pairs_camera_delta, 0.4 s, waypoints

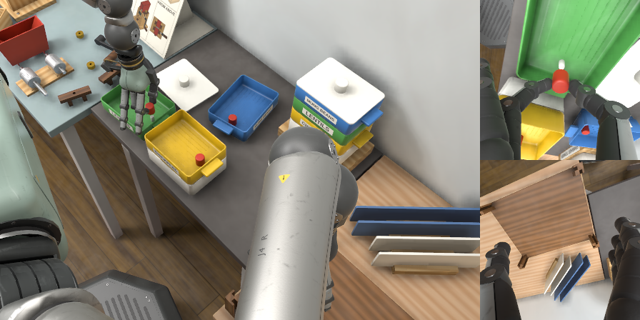R 99 167 759, -2 55 84, -47 -75 47, 126, tips 0 -75 145, 23 74 147, 0 74 147, -23 74 147. L -239 -145 1215, 9 59 80, 41 -76 51, 17, tips 0 19 144, 23 -89 140, 0 -16 146, -23 -89 140. Base. Camera 1028, 2 -55 -84

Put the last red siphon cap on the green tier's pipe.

R: position x=+0 y=+0 z=+0 rotation rx=+0.0 ry=-0.1 rz=+0.0 | L: position x=+0 y=+12 z=+23 grip=-15 thumb thumb_x=+0 thumb_y=-13 thumb_z=-5 index index_x=+0 index_y=-1 index_z=+0 middle middle_x=+0 middle_y=+19 middle_z=-8 ring ring_x=+0 ring_y=-1 ring_z=+0 | base forward=+0 left=+0 turn_left=+0.0
